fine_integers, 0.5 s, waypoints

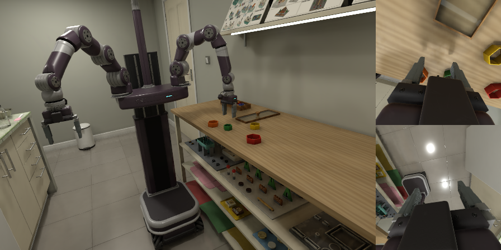R 426 -470 189, 0 0 -100, 0 -100 0, 94. L 273 408 67, -2 0 -100, 97 23 -2, 67. Base. Camera 1365 -305 478, -88 34 -33, 40 91 -10
42604,-47010,18885,31412,0,-31,9400,27285,40847,6740,-19465,-24473,158,6747,0,0,0

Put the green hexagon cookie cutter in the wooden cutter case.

42589,-46991,18895,31426,0,-17,9400,34459,34899,6586,-19014,-24919,101,6747,0,3,0
